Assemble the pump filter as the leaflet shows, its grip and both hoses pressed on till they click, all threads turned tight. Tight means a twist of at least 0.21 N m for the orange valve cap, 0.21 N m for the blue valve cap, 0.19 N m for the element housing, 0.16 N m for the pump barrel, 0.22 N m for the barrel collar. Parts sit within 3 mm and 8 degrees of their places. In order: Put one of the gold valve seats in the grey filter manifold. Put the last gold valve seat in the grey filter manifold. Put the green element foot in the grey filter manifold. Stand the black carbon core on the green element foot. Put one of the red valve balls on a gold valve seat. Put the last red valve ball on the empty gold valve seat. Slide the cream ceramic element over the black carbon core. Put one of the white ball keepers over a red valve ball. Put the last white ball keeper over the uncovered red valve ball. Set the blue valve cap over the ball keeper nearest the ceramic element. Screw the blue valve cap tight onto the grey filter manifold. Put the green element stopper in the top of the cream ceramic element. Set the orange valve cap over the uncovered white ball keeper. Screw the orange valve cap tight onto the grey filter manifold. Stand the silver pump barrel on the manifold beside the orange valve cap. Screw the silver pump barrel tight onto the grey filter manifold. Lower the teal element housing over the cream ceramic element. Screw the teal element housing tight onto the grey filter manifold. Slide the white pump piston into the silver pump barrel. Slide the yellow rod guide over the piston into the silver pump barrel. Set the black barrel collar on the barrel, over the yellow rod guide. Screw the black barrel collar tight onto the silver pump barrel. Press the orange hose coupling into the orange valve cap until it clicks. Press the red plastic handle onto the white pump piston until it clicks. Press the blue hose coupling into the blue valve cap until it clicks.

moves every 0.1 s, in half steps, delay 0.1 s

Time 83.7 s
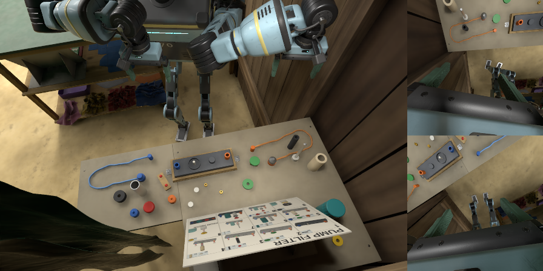C561 R448647380500600501401500512110e377605408 L562648378499600500401499512110e494627386

hold
R500492500e500516487 L500492500
R501476502e502536470 L501476502e501476504
R500462503498500501500e507536467 L500460503497500500500e502460509
R500456500e515526473 L498456501e500454510
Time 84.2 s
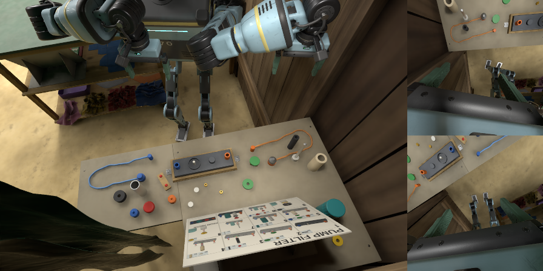C561 R448643380500600500401500511110e377608405 L562644378499600499401499512110e494625386

R500464500e517522479 L500464500500500500500e499462511
R499482498e517530482 L500480497503500500500e501476507
R499500496503500500500e513530487 L499498496e500498500
Re505518494 Le502506499
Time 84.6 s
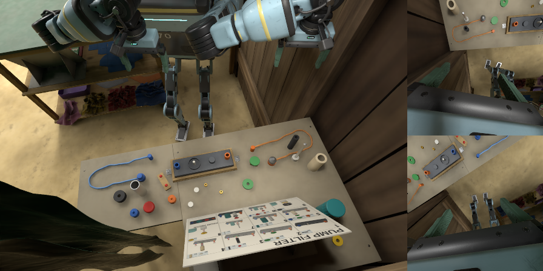C561 R448637380500600500401500511110e381614401 L562638378499600500401499512110e494616388

hold
hold
hold
B501499500
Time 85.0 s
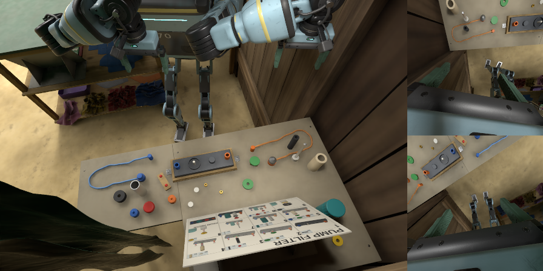C561 R448637380500600501401500511110e381616400 L562638378499600500401499512110e494617388

B503496499
B507490498
R497500500 L497498500 B511483497
B515478496
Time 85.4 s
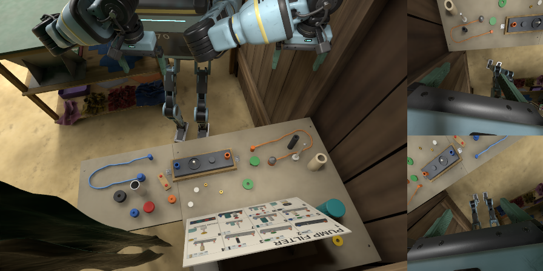C561 R445637378500600501401500512110e379616399 L559638376499600500401499512110e492617387

B518473495
B520469495
B522467494
B523466494
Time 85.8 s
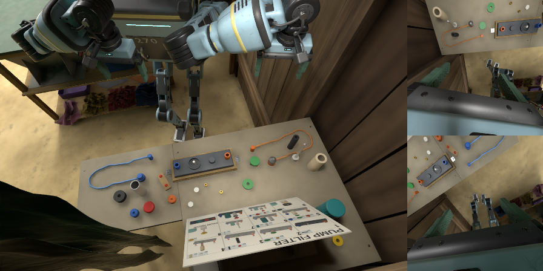C561 R430637372500600501401500513110e366616394 L544638368499600500401499513110e478617380

B524465494
B524465494
B523466494
B521469494
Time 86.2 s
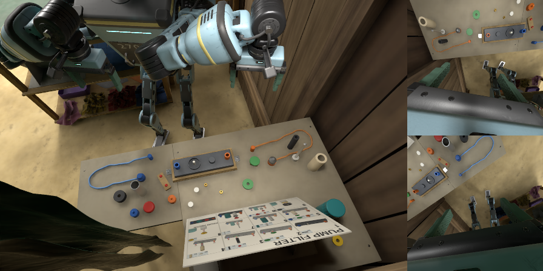C561 R411637364500600501401500515110e348616387 L526638357499600500401499515110e460617372

B518473495
B515477496
B511482497
B508488498
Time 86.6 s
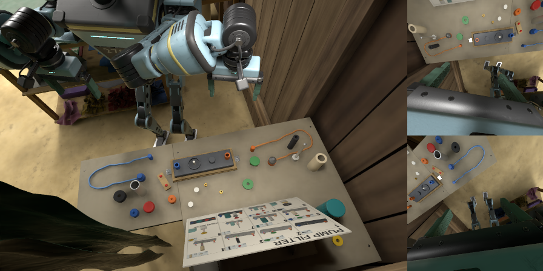C561 R397637358500600501401500516110e333616382 L511638350499600500401499517110e445617365

hold
hold
hold
hold
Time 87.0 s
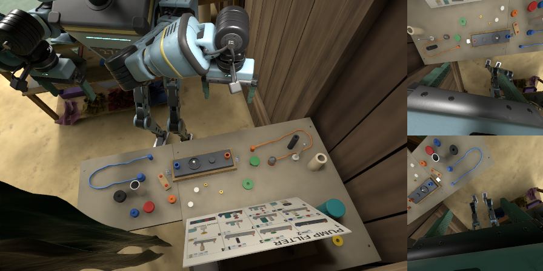C561 R395637357500600501401500517110e330616381 L509638349499600500401499517110e441617363

hold
hold
hold
hold
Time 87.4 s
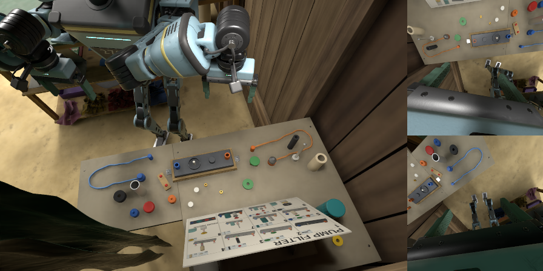C561 R395637357500600501401500517110e330616381 L509638349499600500401499517110e442617363

hold
L501500502
L507500502500500497500
L512500503501500494500
L518500507502500493500e508512494
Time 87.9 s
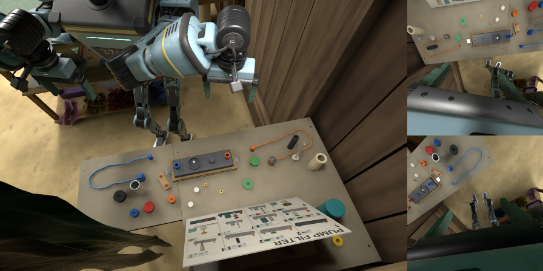C561 R395637357500600501401500517110e330616381 L510638350500600500401500517110e442617363

L525498509504500492500e515514491
L530496510504500489500e519520488
L534496512506498485500e519522488
L538496516507500482500e519526488
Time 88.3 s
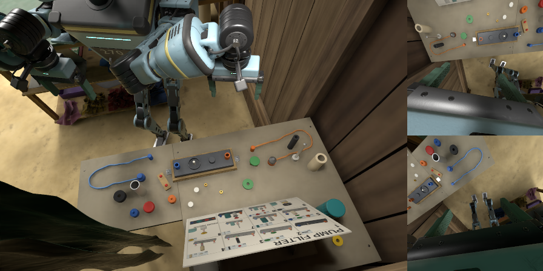C561 R395637357500600501401500517110e330616381 L515637351506600502402506517110e445620361

L542492518508500481500e523528487
L546488520510500480500e527530486
L550486525512500476500e532536486
L551482526515500473500e533536487
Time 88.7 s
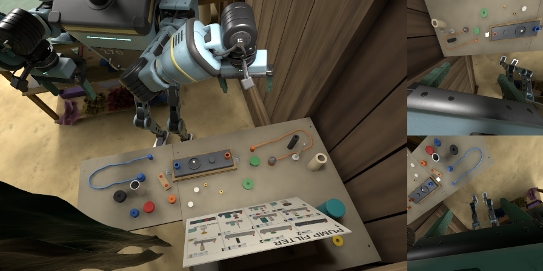C561 R395637357500600501401500517110e330616381 L524636355520598508403518517110e450626359

L549476528518502471500e534542489
L549472531521502468500e537550489
L547466532524502469500e541550491
L544460531527502466500e545552493
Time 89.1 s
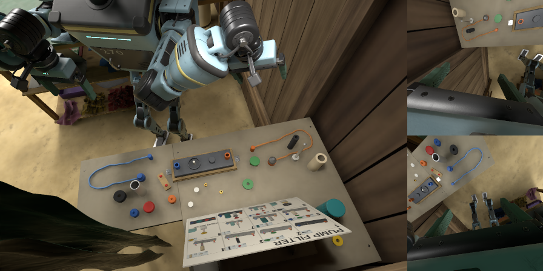C561 R395637357500600501401500517110e330616381 L535631362540589520409536522110e457635356

L539450531530502464500e548556496
L532446528535504463500e550560499
L524438524539504462500e554560504
L513434517542502460500e555562508
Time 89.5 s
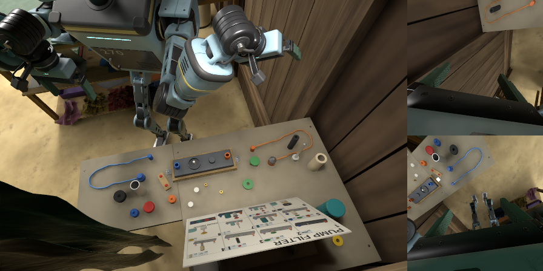C561 R395637357500600501401500517110e330616381 L543620368562569537422552534110e467647355

L503430510547500459500e558562513
L491426502550498456500e562562518
L481422495549496455500e566556523
L468422484549496452500e568550526
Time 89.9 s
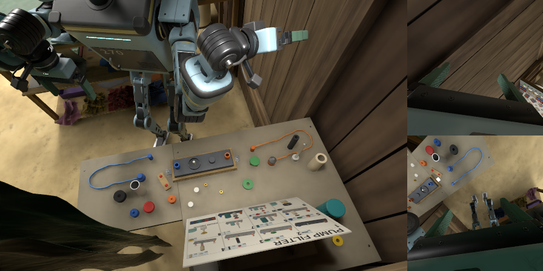C561 R395637357500600501401500517110e330616381 L544605371578531554439558554110e480660358

L456422476546494449500e572544531
L446424466543494444500e576536533
L437430458539494439500e580524534
L428438449537496436500e583516539
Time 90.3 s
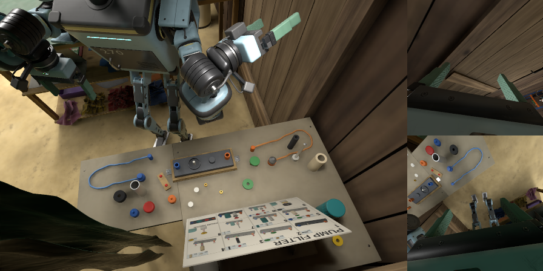C561 R395637357500600501401500517110e330616381 L535588366578481559459555572110e495669364

L420446443534500433500e584504544
L417460438535502430500e585496545
L415478429535504430500e584488546
L413498423535506430500e579480547
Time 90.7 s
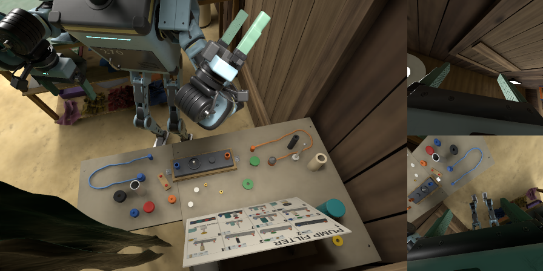C561 R395637357500600501401500517110e330616381 L518576353555432548484548586110e512670373

L413518423536504432500e572474548
L405540427533498432500e560474542
L391558438525492430500e540476529
L379566457509488433500e517478509
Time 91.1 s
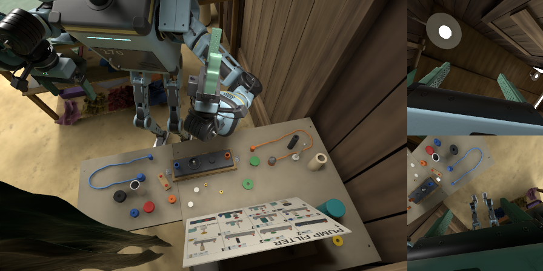C561 R395637357500600501401500517110e330616381 L499580337513404525505526597110e527665382

L373564479494488439500e497482490
L372556498481488446500
L375550508473490452500
L379548513469490456500
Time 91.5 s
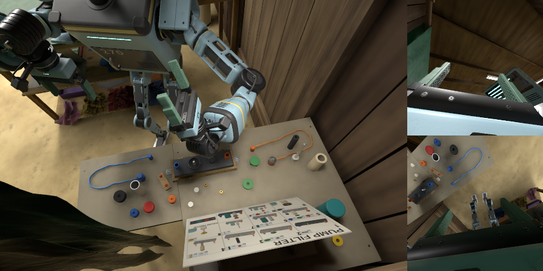C561 R395637357500600501401500517110e330616381 L473593330468408524506524597110e528662381

L380552515467492457500
L383556515464494457500
L389560513464494457500
L395566511464494457500
